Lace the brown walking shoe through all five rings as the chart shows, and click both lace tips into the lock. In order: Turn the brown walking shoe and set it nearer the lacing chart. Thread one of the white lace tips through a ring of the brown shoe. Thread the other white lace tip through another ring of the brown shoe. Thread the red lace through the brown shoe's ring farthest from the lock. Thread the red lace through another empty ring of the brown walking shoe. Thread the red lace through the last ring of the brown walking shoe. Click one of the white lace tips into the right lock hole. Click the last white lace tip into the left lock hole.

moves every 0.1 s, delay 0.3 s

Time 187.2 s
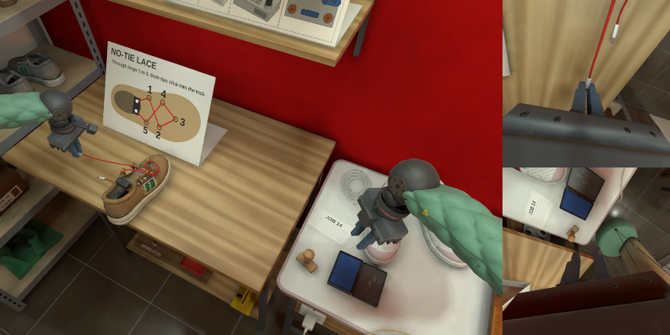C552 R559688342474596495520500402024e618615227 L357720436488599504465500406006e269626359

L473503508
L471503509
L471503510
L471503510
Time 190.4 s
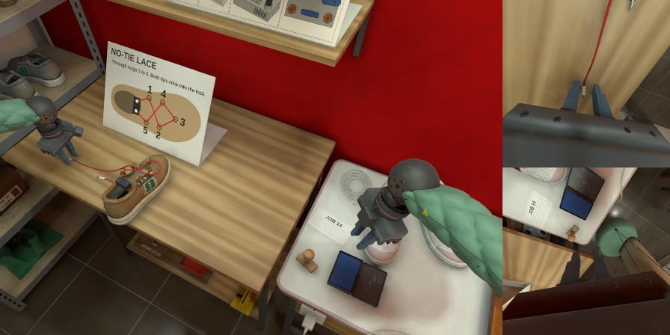C552 R559688342474596495520500402024e618616227 L346731440500600500465500406024e265630354

L503503501500486500500e509502509
L502505501500490500500
L501506500
L500505499
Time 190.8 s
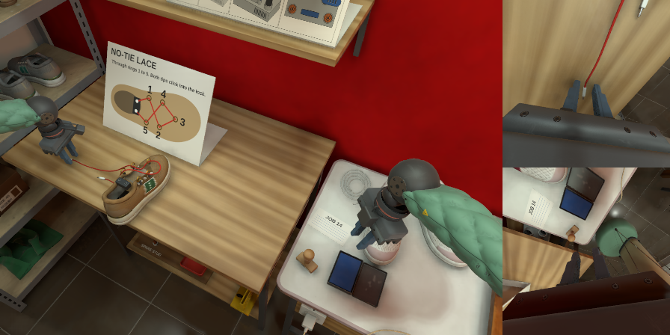C552 R559688342474596495520500402024e618616227 L347732441500600500477500403024e266630355

hold
L500501500500500500497
hold
hold
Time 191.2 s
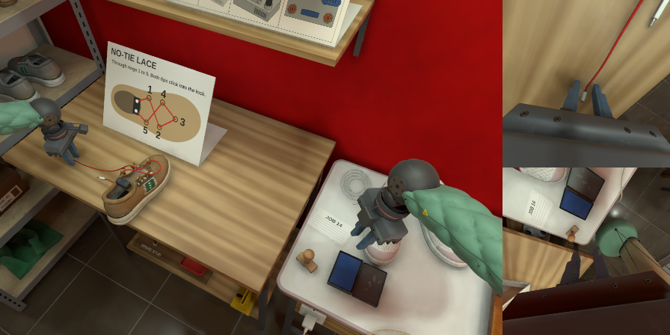C552 R559688342474596495520500402024e618615227 L348734441500600500486500401024e267631356

L500501499500500500497
hold
L499501499500500499497
hold
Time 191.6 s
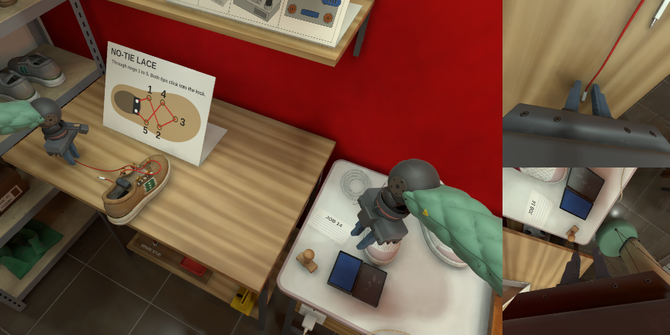C552 R559688342474596495520500402024e618615228 L348734442500600500486500401017e267631356

L499501499500500500497
hold
L499501499500500500497
hold
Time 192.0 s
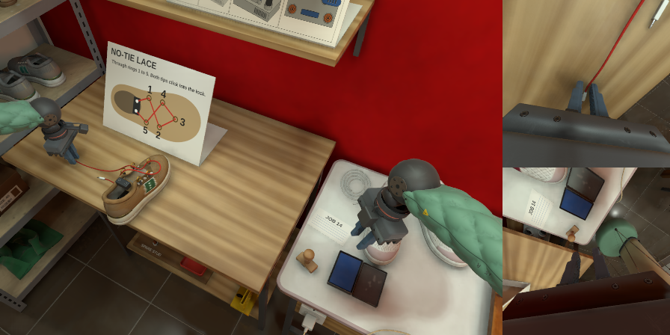C552 R559688342474596495520500402024e618615228 L348734442501600500486500401011e267631356

L499501499500500500497
hold
hold
hold
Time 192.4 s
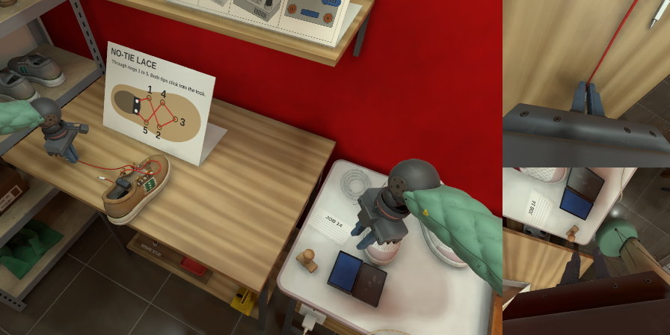C552 R559688342474596495520500402024e618615228 L348734442500600500486500401004e267631356

hold
L499501499500501500507
hold
hold
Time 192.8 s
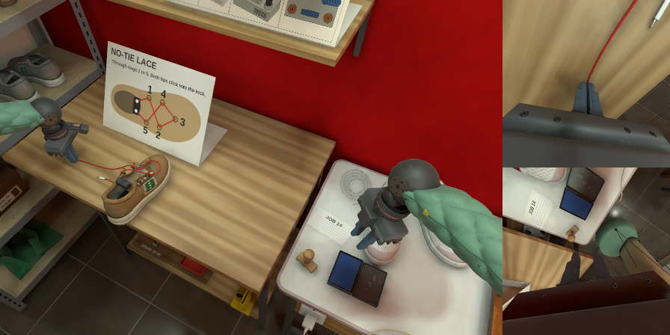C552 R559688342474596495520500402024e618615228 L348734442500600500486500401002e267631356

L499492499498500501500
L500483499496499502500
L503473502495494504500
L506470503494488506500e515491516
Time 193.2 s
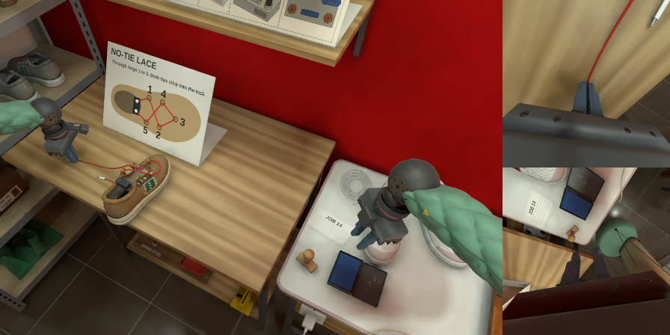C552 R559688342474596495520500402024e618615228 L348734441500600500485499401002e267631356

L508473504497476507500e518491519
L509479505500465508500e517494517
L510483505501458508500e518498517
L512484505500457509500e521497519
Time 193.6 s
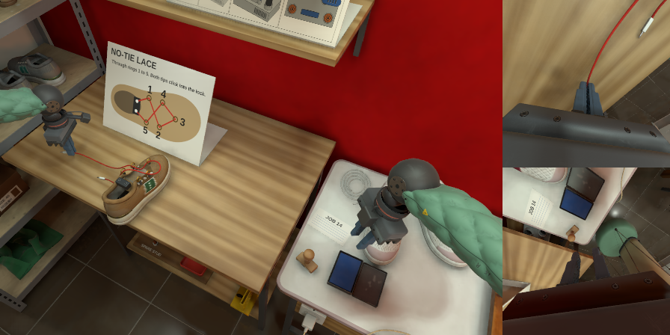C552 R559688342474596495520500402024e618615227 L349724443494600492498492400002e270628359

L513485504499458509500e524498521
Re500502506 L515485502498458508500e523498519
L518485500500458507500e519498516
Re500502508 L522485498502458507500e517499514
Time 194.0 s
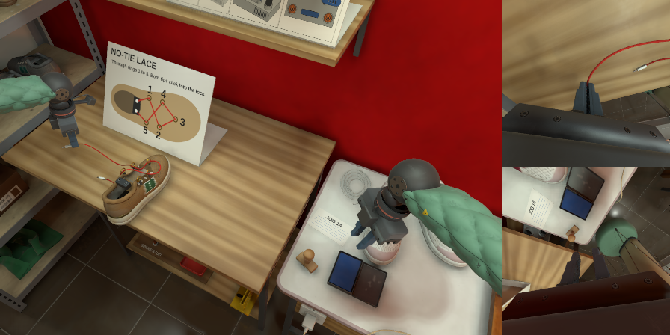C552 R559688342474596495520500402024e618615227 L354717445488598487554496416002e275625364

L527483495506459508500e517497513
Re500494508 L530483492509459509500e516494512
L533486488509459510500e520496515
L534485487508459511500e523495517
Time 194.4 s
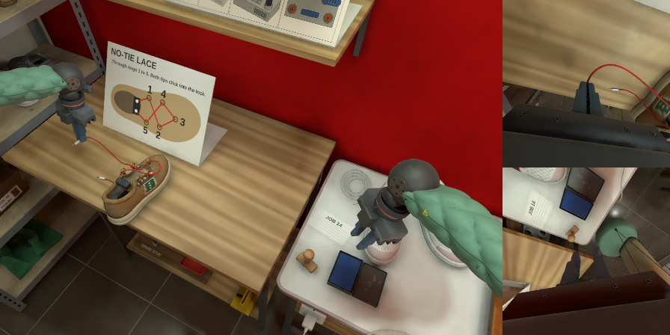C552 R559688342474596495520500402024e618617227 L362711445487597481592504461002e281624369

L533484486506460513500e529493520
L534486485504459514500e533496522
Re500496507 L534485483501459514500e536496523
L534486479499463513500e536497521
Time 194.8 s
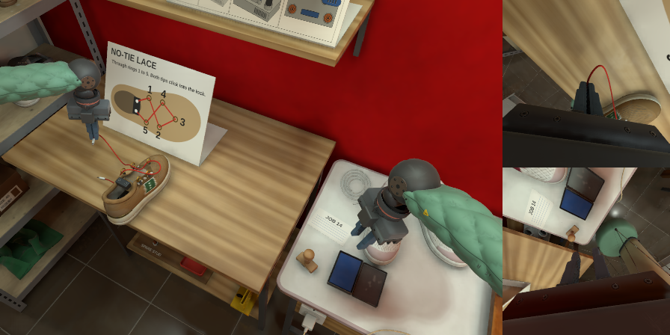C552 R559688342474596495520500402024e618615227 L376705441482597484596521519002e287621374

Re500502507 L537487471499476508500e528499517
L542487464e524500513
Re500501507 L543490458e522501512
L541490459500501500500e525498512
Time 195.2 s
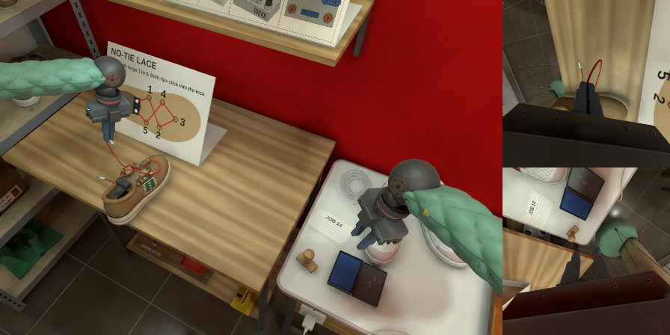C552 R559688342474596495520500402024e618615227 L391700433475593474567537565002e299618381

L540493459
L534494465
L513506478
L492517493499500499500
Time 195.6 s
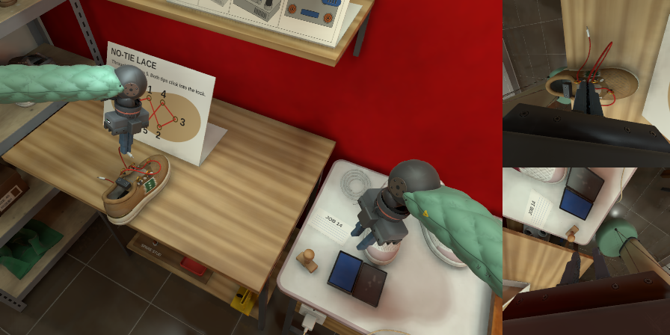C552 R559688341474596495520500402024e618616227 L409696417474593473564537567002e307617385

L483518502
L485514504
L491506502
L497501500
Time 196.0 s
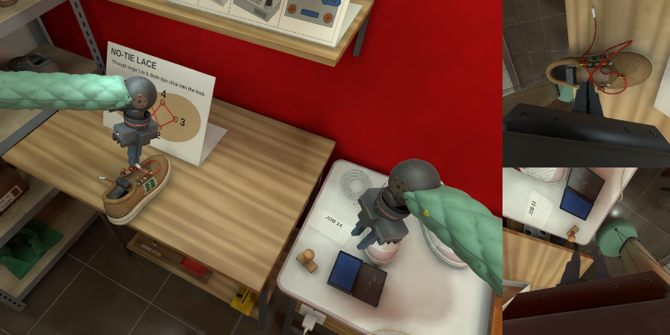C552 R559688342474596495520500402024e618616227 L413700410474593473565537567002e310618387

hold
hold
hold
hold
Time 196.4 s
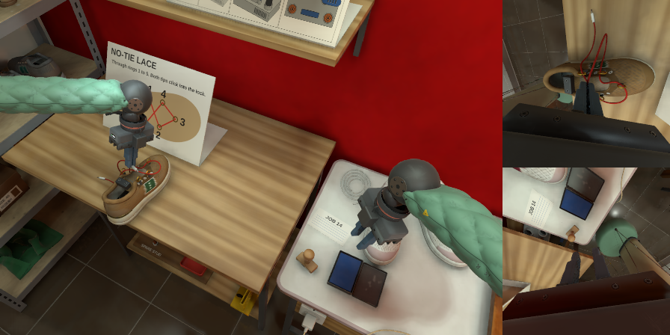C552 R559688342474596495520500402024e618616227 L410703411475593473565537567002e307620386

hold
hold
hold
hold
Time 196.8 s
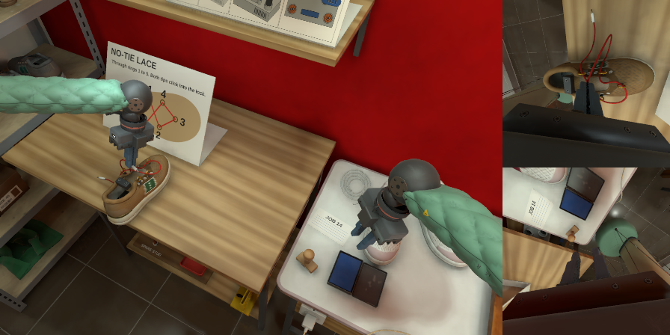C552 R559688342474596495520500402024e618616227 L410703411475593473565537567002e307620386

hold
hold
hold
hold
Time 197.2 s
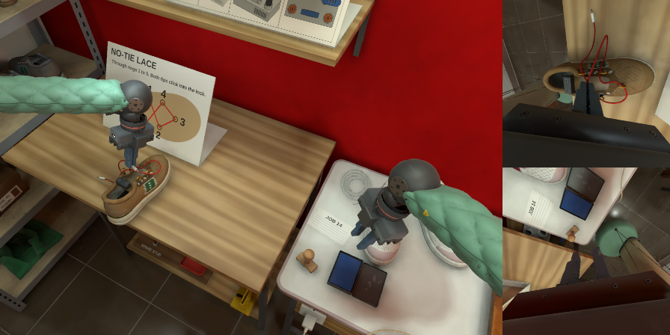C552 R559688342474596495520500402024e618616227 L410703411475593473565537567002e307620386

hold
hold
hold
hold
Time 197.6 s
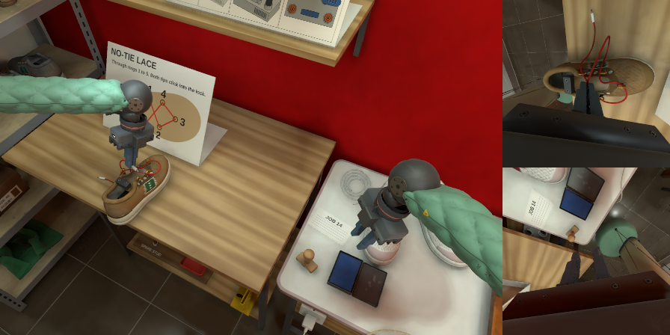C552 R559688342474596495520500402024e618616227 L410703411475593473565537567002e307620386

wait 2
L497506497
L496512495
L496513495e504505502
L497509495
L500505494
L503501494
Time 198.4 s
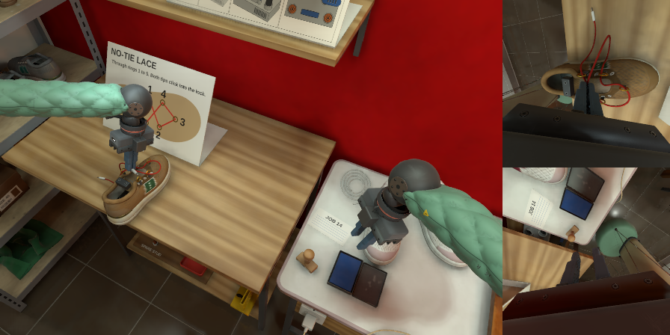C552 R559688342474596495520500402024e618616227 L409706409474593473565537566002e307622386

L503499496
hold
hold
hold
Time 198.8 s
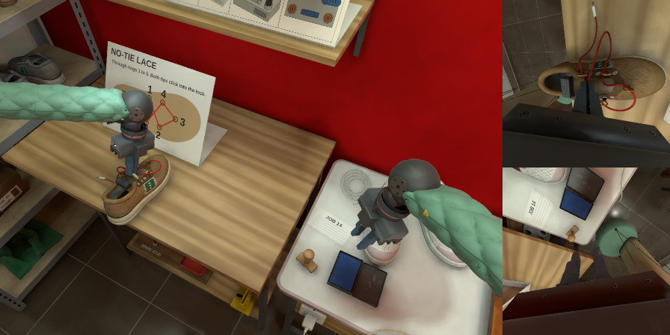C552 R559688342474596495520500402024e618616227 L410708408475593473565537567002e307622386

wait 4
L499499499
L500499498
L501499497
L502499496
L503499496
L504499495
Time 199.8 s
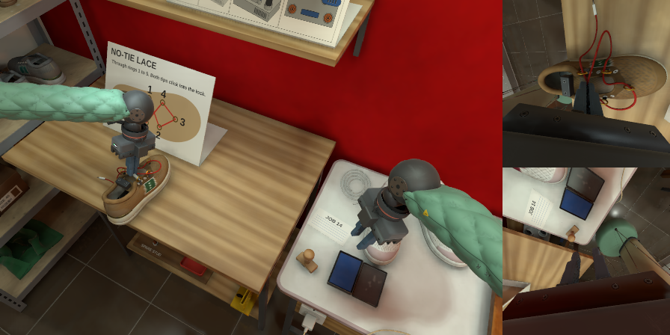C552 R559688342474596495520500402024e618616227 L410708407475593473565537567002e308622386

L506498493
L506498492
L504499494
hold
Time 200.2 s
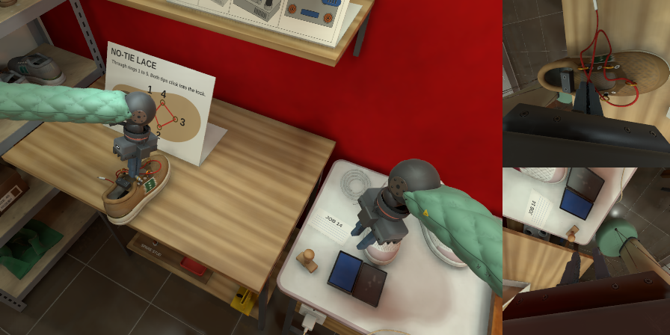C552 R559688342474596495520500402024e618616227 L412708406475593473565537567002e309622386

hold
hold
hold
hold
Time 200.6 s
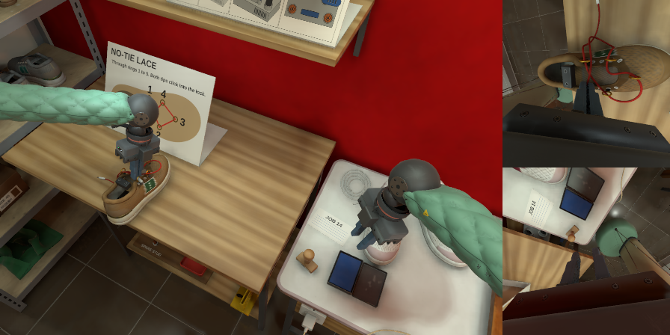C552 R559688342474596495520500402024e618616227 L414708404475593473565537567002e310623387

hold
hold
L499500499500500500520
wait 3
L500496500
L502491501
L505489498
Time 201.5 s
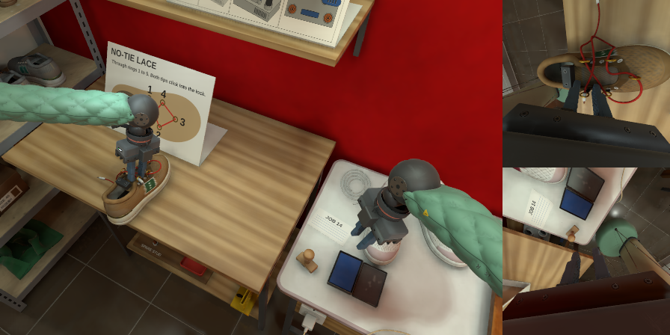C552 R559688342474596495520500402024e618616227 L414709404474593473565537567022e310623387

L510491493
L513494489
L511497490
L507499492
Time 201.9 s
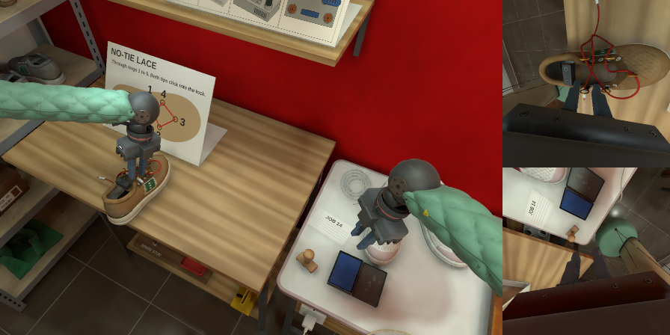C552 R559688342474596495520500402024e618616227 L415706404474593473565537567022e311622387

hold
hold
hold
hold
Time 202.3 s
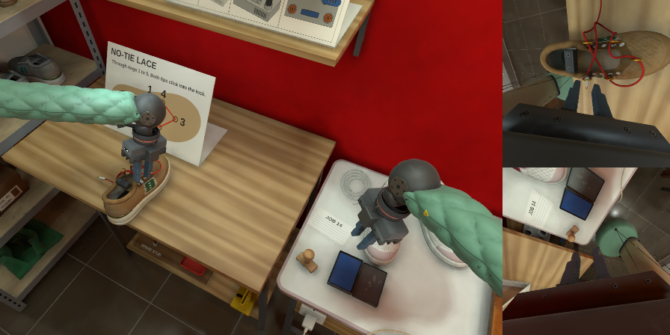C552 R559688342474596495520500402024e618616227 L420705400474593473565537566022e314622389

hold
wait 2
L499502499500494500500
L498505498500488500500e500503500
L497508497501490500500e501506500
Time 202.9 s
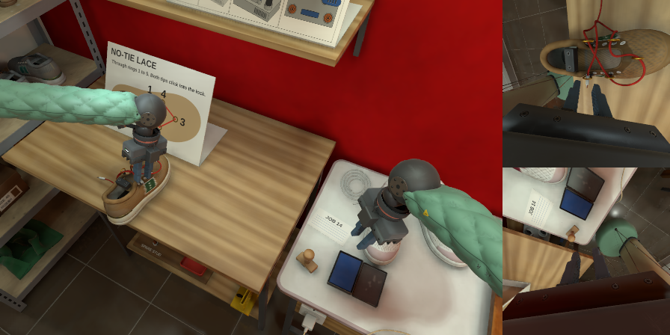C552 R559688342474596495520500402024e618616227 L420705400474593473565537566022e314622389

L497509497501495500500e503505501
L498507497500498500500e503508501
Le505504502
L499498500
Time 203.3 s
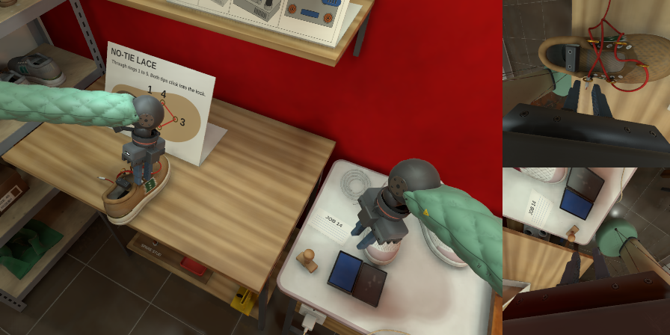C552 R559688342474596495520500402024e618615227 L420708399477593470556537574022e313623388

L499499499500500500497
hold
hold
L498499500500500500497
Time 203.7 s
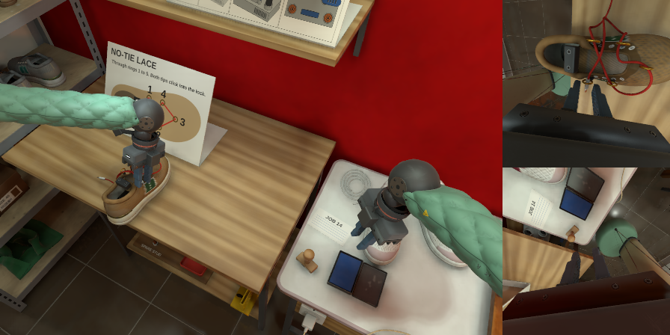C552 R559688342474596495520500402024e618616227 L419709399478593470555538574022e313624388

L498499500500500500497
L499499499500500500497
L499499499500500500497
L499498499500500500497
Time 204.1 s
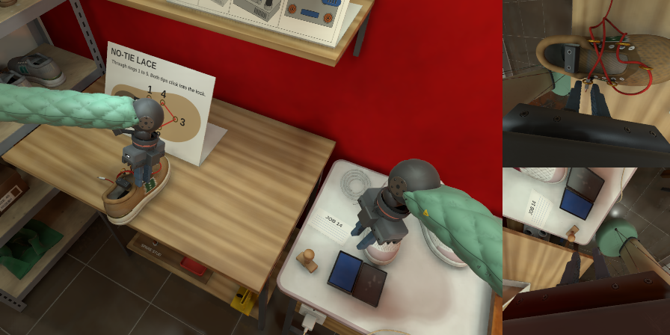C552 R559688342474596495520500402024e618616227 L419709399478593470555538575016e313624388

L499498499500500499497
L499499499501500499497
L499499500501500500497
hold
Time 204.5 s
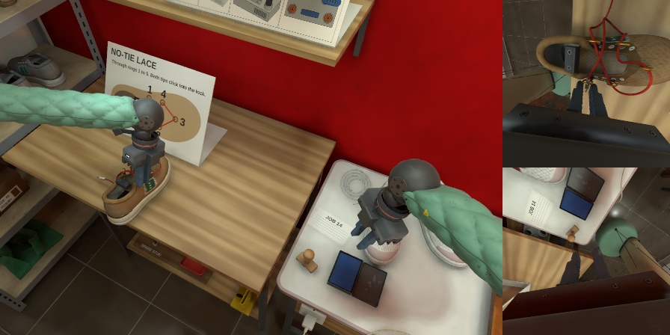C552 R559688342474596495520500402024e618616227 L419709399478593470555538574010e313624388

L499499499500500500497
hold
hold
L499499499500500500507
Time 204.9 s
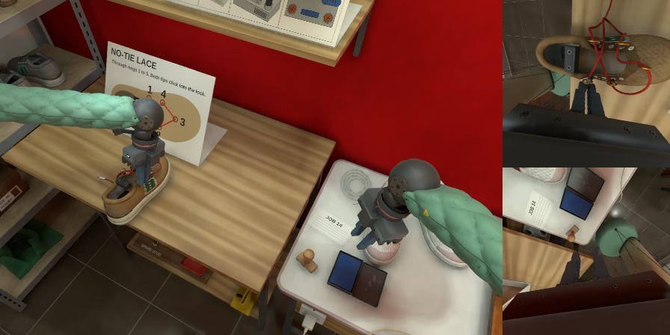C552 R559688342474596495520500402024e618616227 L419709399478593470555537575006e313624388

hold
hold
hold
hold
hold
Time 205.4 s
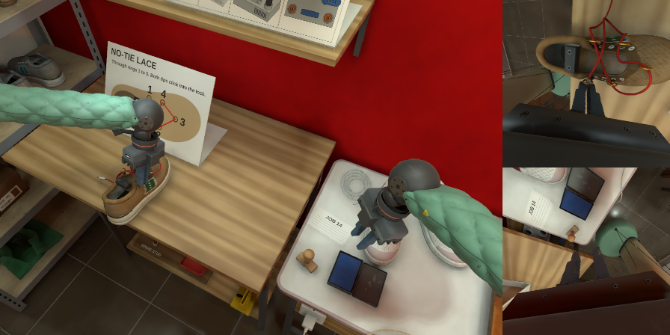C552 R559688342474596495520500402024e618616227 L419709399478593470555537575005e313624388

L500498499
L502498497
L504499495
L507500492
L510500490
L512500489
L513500488
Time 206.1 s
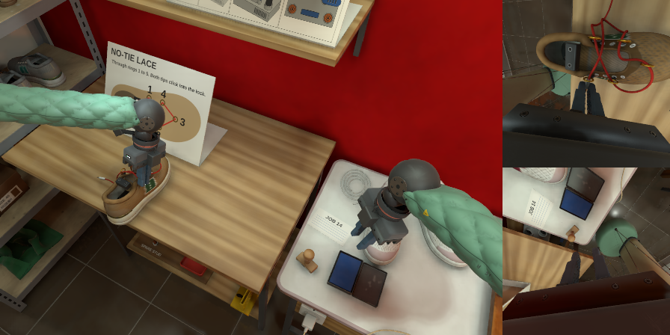C552 R559688342474596495520500402024e618616227 L420709398478593470555537575006e313624388

L514500488
L516500486
L518501485
L519502484501500498500e519505506
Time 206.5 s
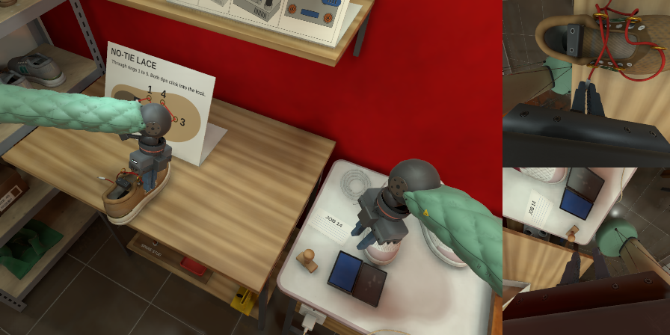C552 R559688342474596495520500402024e618616227 L425709394478593470555537575006e317625390

L522506482506501493500e513504504
L525511480512502487500
L526514480515503484500
L525513481514503484500
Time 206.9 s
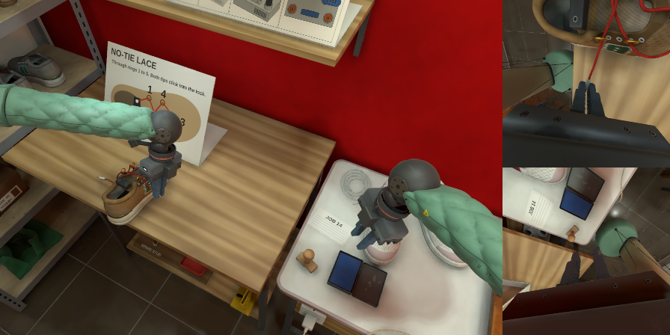C552 R559688342474596495520500402024e618616227 L433710389478593471555537575006e323626392

L520510485511502487500
L514508489508501490500
L507503494
hold
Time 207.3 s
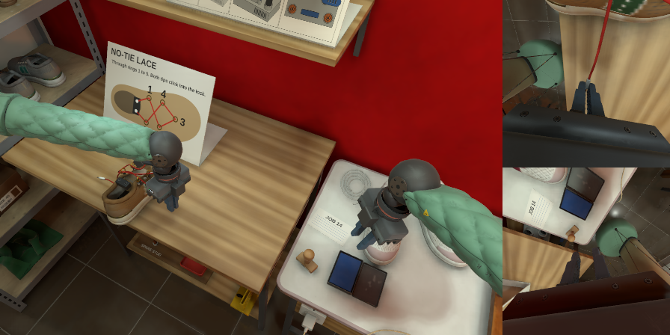C552 R559688342474596495520500402024e618615227 L444716381496599489563511577006e324630392

L499499499500500499500
hold
hold
hold
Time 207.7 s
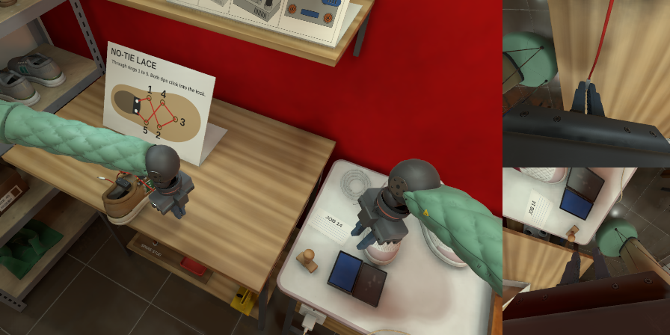C552 R559688342474596495520500402024e618615227 L448718378505600496564500577006e323632391

L506501494
L513504489e520503506
L516508487e524505507
L513511490e520511504
